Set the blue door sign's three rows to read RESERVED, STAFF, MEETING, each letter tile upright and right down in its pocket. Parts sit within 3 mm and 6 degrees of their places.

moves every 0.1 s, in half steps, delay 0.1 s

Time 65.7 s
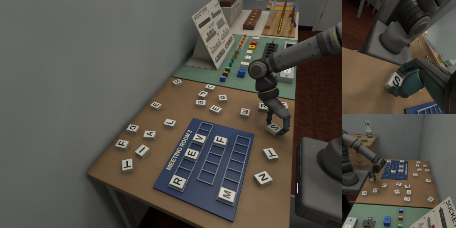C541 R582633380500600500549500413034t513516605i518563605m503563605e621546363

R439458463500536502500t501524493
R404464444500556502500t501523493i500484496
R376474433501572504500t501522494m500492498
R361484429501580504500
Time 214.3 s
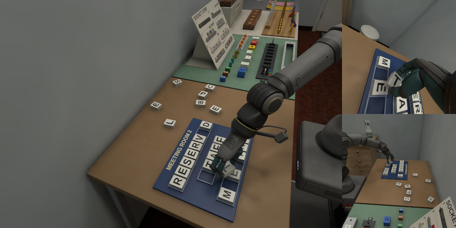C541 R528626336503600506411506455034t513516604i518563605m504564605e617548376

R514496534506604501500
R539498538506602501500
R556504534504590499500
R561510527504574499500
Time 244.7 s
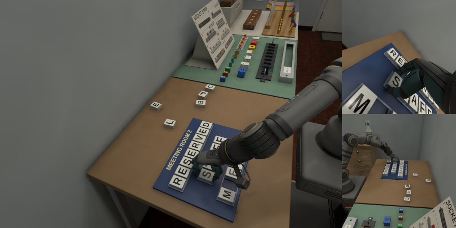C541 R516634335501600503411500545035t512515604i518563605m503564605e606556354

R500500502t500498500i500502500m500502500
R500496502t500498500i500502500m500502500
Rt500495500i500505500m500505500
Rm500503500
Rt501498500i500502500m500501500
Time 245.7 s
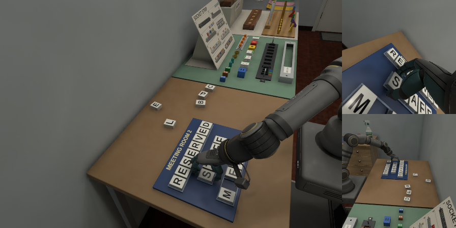C541 R516633335502600503411500545046t513510604i518569605m503568605e606556354

R500472502
R500478502
R500486502
R500492502
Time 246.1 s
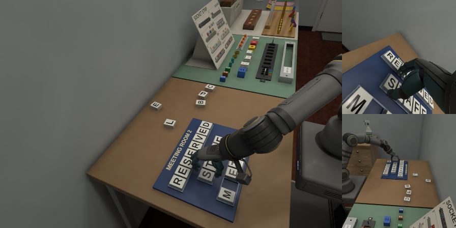C541 R516629335502600503411500545045t513510604i518569605m503568605e607555355

hold
hold
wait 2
Rt500498501i499503501m500496499
Rt500492501i498510501m500485491
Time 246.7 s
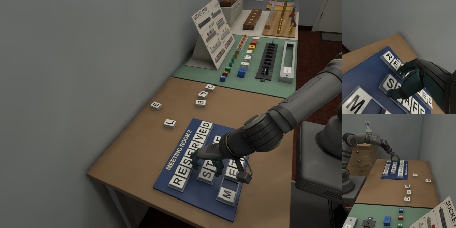C541 R516628335502600503411500545045t513510604i518569605m503568605e608555355

Rt500485500i496515500m501474477
Rt500482498i496516498m502475465
Rm501484471
hold
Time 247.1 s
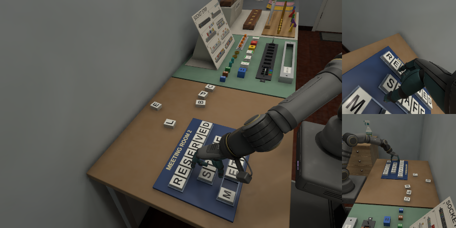C541 R516628335502600503411500545053t513497605i514584606m504542583e608555355

Rm501498494
Rm500499495
Ri500501500m500500496
hold
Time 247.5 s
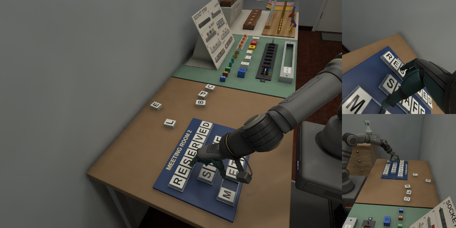C541 R516628335502600503411500545060t512490603i513588604m505536565e608555355

hold
R498494511498502502500
R492486524496502503500t500505501i500498500
R479484556489502506500t500512501i499493501
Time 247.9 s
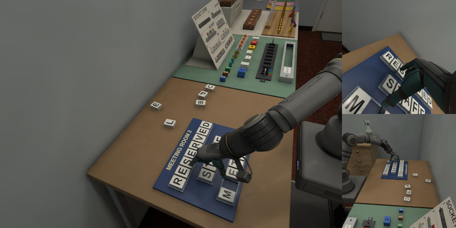C541 R516627336501600503411500545060t512490603i513588604m505537563e608554355

R465490589481504509500t500516501i499488501
R454496617476506512500t500513500i500490500
R448500632472506515500t500505500
R445500638472506517500t500504500i500503499
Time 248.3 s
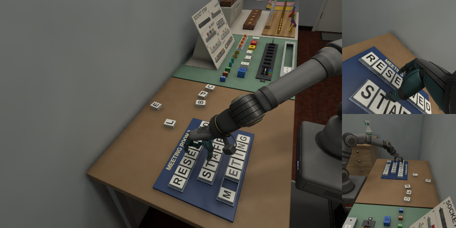C541 R509626351495600492412500547037t513506604i512574606m505537563e608553360

R445500640472506517500t501513499i501492500m500500498
R445500638472508517500t500501500i500497500m501500500
R445500638472508517500t500507500i500492500m500500499
R445500638473506519500t500495500i500501499m500500501
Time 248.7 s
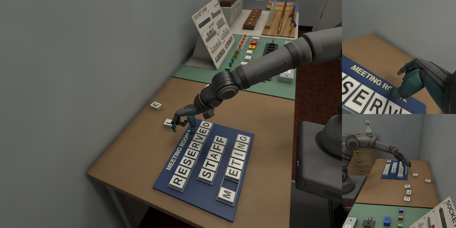C541 R499626375485596475414500551029t513512604i513570606m505536562e604554372

R447500638473506519500t500496500
R447500640473506519500i500503500
R447500638473508519500
R445506638473508519500
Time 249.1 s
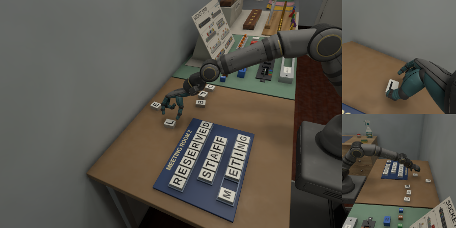C541 R489626398474588460416500554033t513508604i513571605m505537562e599562389

R446514634473506519500
R452520621477506518500
R461524601480506515500
R475518569488504512500
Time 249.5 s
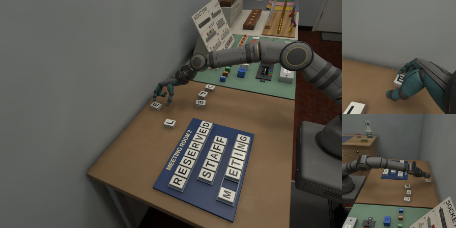C541 R479628421464577448418500557033t513508604i513571606m505537562e593579405

R485512543493502507500
R493502519
hold
hold
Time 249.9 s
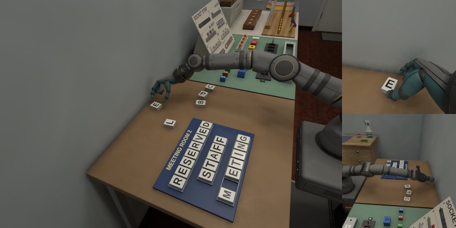C541 R476630428460573445419500558033t513508604i513571606m505537562e589591408

hold
hold
hold
R500498498
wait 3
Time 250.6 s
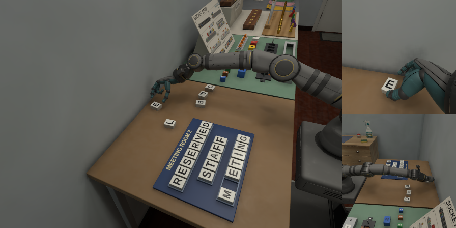C541 R476630428460573445419500558033t513508604i513571606m505537562e588591408

R494512491
R487526484
R487534480
R490530487t500504500i500498500
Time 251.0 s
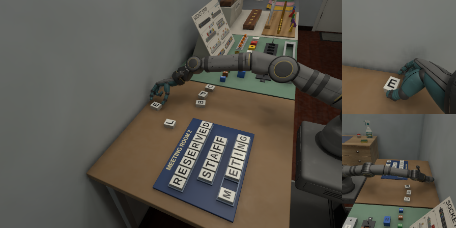C541 R475633426460573445419500558033t513508604i513571606m505537562e588592408

R495518495t500509500i500492500
R498510498t500511500i500489500
Rt500504500i500493500
Rt500499500i500499500
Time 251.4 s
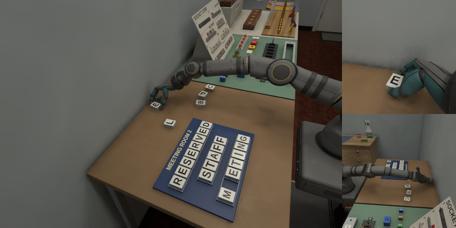C541 R474636425460573445419500558023t513515605i513565606m505537562e587594407

Rt500512498i501486497m500500499
Rt502526493i503474492m500500497
Rt503536487i505466486
Ri505467487m500500497
Ri505467487m500500497
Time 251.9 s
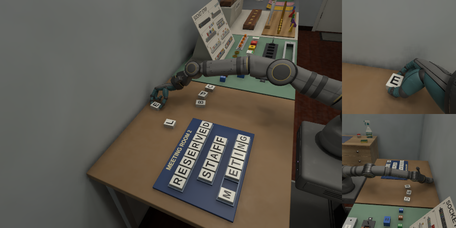C541 R474636425460573445419500558021t513516604i512562605m505537560e587594407

R500496500t503531489i505469489
R500486500t502528491i504472491m500500497
R502474500t502525492i503475492
R507462495t501522494i503477494m500500497
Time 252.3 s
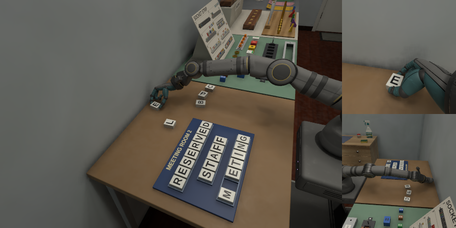C541 R473636425460573445419500558020t513517604i512563605m505537557e587594407

R514458486500502500500t501520495i504479495
R529466469t501518496i503481496m500500498
R543484455500504500500t501517496i503482496m500501498
R550502445500504500500i502482496
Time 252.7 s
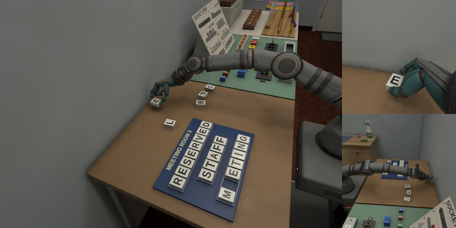C541 R476629423460573446419500559021t513516604i513563605m505537554e590586407

R548514448500504500500t501518496
R534514462t502522495i502478494
R523512478t502524493i502475492
R509516493t502525493
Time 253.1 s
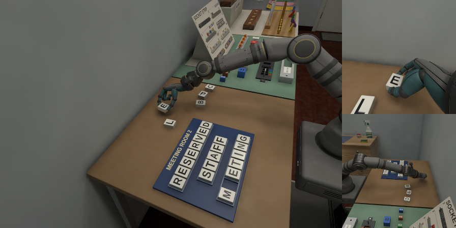C541 R484630414458573447421499561021t512516604i514563606m505538553e598574407

R504522497
R500526500
R500522500t502523493i504477493
R500516500
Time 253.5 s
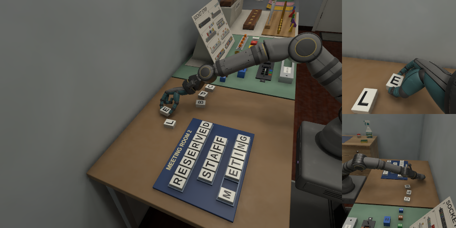C541 R485634412458573446421499561021t512516604i512562605m505538553e599574408

Rt502517496i503483496
R500502502t500506499i500494499
R500500502t500499500i499500500
Rt500499500i499501500
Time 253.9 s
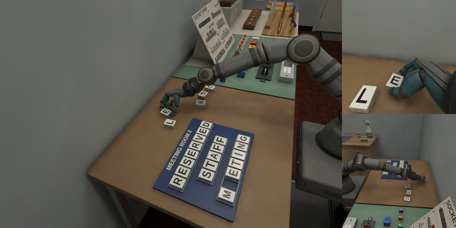C541 R485636412458573446421499561022t512516604i513563605m505538553e598576409

Rt500499500i499502500
Rt500498500i500502500
Rt500495500i500505500m500500502
Rt500496500m500499505
Rt500498500i500502500m500498506
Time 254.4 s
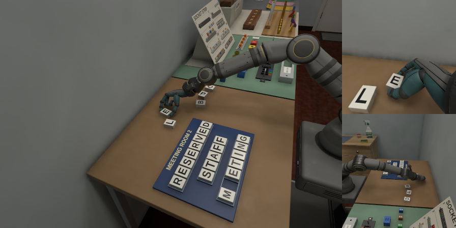C541 R485636412458573446421499561029t512511604i512568605m505538553e598576409

Ri501500500m500499506
Rm500500505
hold
R500496500
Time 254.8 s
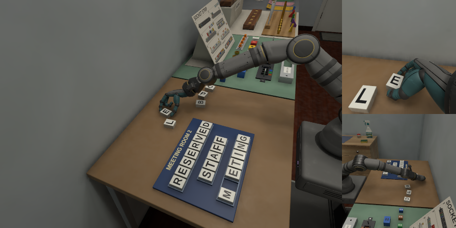C541 R485636412458573446421499561030t512510604i513569605m505536561e598576409

R500488500m500500501
R502480500
R502468500
R502462500
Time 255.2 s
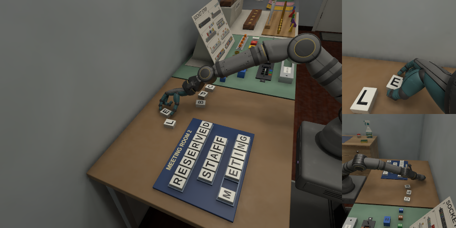C541 R485634412458573446421499561030t512510604i513569605m505536562e598575408

R500462500
R500470500e506492497
hold
R500492502
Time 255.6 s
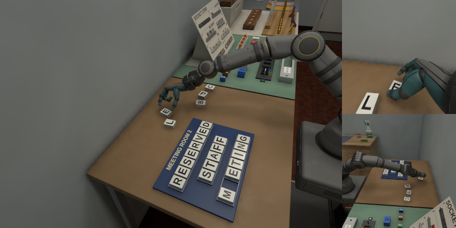C541 R485628412458573446421499561030t512510604i513569605m505536562e599572407

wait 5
R500500502
hold
hold
Ri500501500m500500501
Rt500496501i501506501m500501510
Rt500488501i503513501m499512530
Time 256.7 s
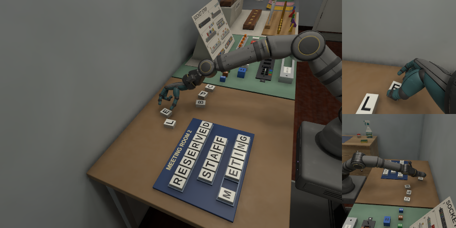C541 R485628413458573446421499561030t512510604i513569605m505536562e600572407

Rt500483499i504517499m498531539
Rt501484498i504514498m499549531
Rm500537514
Rm500523502
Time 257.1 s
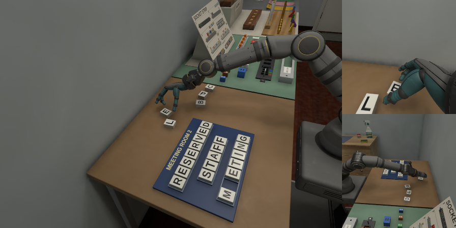C541 R485628413458573446421499561067t512494604i516586605m504563603e600572407

Rm500512500
hold
Rm500504500
R500500500502500498500
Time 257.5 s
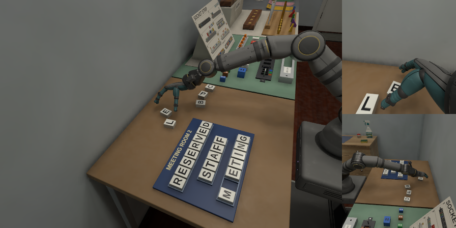C541 R485628413458573446421499561081t513489603i518589604m504589606e600572407

R500500500507500495500
R499502496520500485500t500505501i500495501m500494500
R497502492538500470500t500511501i500489501m500489500
R494502491552500459500t500513501i500488501m500488500
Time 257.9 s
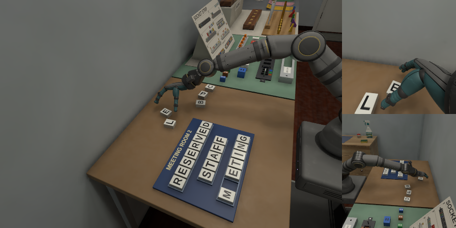C541 R485628413461577450421500561081t513490604i517588605m504588605e598571404

R493498491563502451500t499513500i500488500m500488500
R495498493563502453500t499504500i500498500m500499500
R495500493556502459500t500516500i500490500m500495500
R497502494542502469500t500503500i500497500m500496500
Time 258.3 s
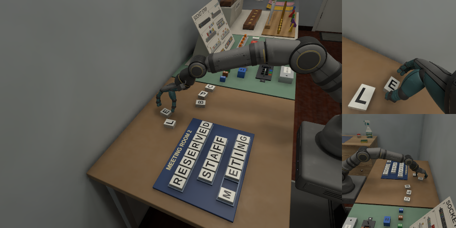C541 R485630412485597480421500561057t513505604i517574606m504575605e589571387

R497502496527500479500t501511500i500494500
R498500498515500490500t500496500i500501500
hold
hold
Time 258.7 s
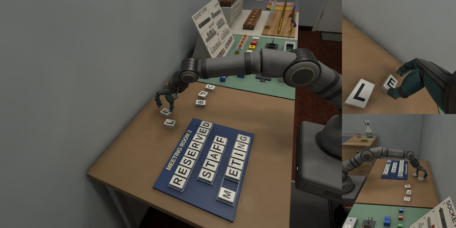C541 R484630412500600500421500561045t513513605i517569606m504572605e584576381

hold
R502500500
hold
hold
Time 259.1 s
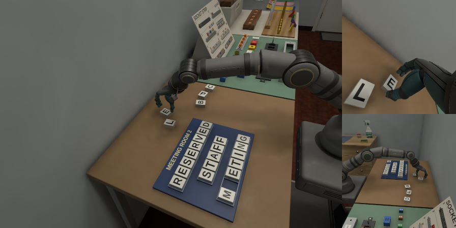C541 R484630412500600501421500561050t513508605i517570606m504571605e583577381

hold
R500510502
R498522502
R499530504
R498526502t500501500i500498500m500497500
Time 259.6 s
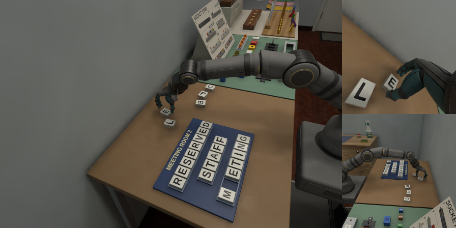C541 R484632412500600501421500561050t513508605i517570606m504571605e583577381

R500518502t500507500i500492500m500491500
Rt500511500i500489500m500488500
Rt500511500i500493500m500495500
Rt500499500m500497500
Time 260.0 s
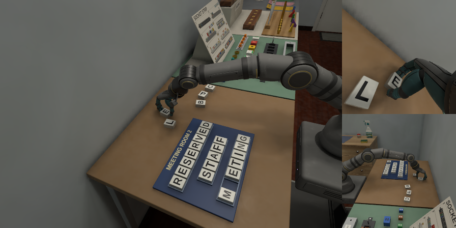C541 R484635412500600501421500561038t513513605i517564606m504564606e583578381

Rt501512498i500491498m500496499
Rt502526493i500482495m500490497
Rt504537487i500476492m500488496
Rt503535488i499478493
Rt503535487i499476492m500486495
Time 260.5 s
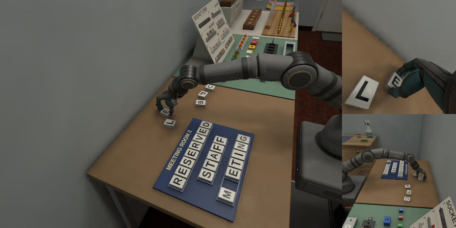C541 R484636412500600501421500561034t513515605i518561605m504562605e583578381

R502496502t503531489i498478493m500487496
R502486502t503528491i499480494m500489496
R502474500t503525493i499483495m500490497
R506462489t502523494i500484496m500491497
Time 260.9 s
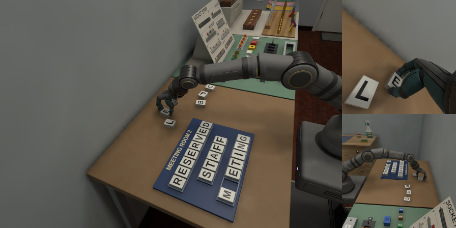C541 R484635412500600501421500561034t513515605i517561605m503562605e583578381

R514456473500498498500t502521495i500485497m500492498
R533456440500496498500t501520495i499486497
R552460409499494496500
R568472380501492496500t501519496
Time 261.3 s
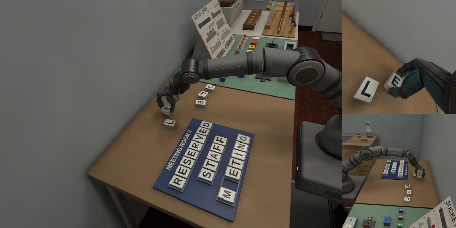C541 R487628407501600501420500561034t513514604i518561606m503562605e586573378

R576482368501490494500t501521495i500485496
R577492362501490494500t502524495i500484496m501491498
R579496362501490494500t502525494
R579500362501490494500
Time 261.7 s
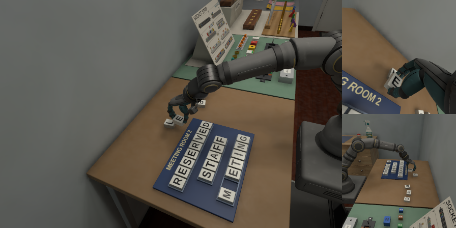C541 R499624385503600501417502556034t513514604i517561606m503561605e598559368

R579500362501490494500m500491497
R577500362501490494500
R577500362501490494500
R576500364501490494500
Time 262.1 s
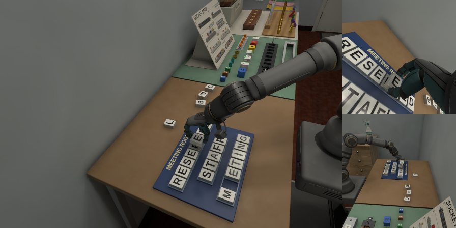C541 R513624360506600503414503551034t513514605i518561606m504561606e608553361

R574500369501490494500t501524494
R567508384501492494500
R554516404501494496500
R537524437501496496500
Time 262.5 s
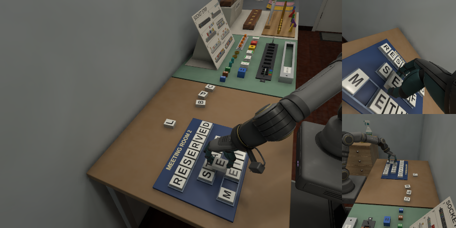C541 R526625336509600504411506546034t513514605i518561606m504561606e614551357

R521524464
R508520487
R501514496
hold
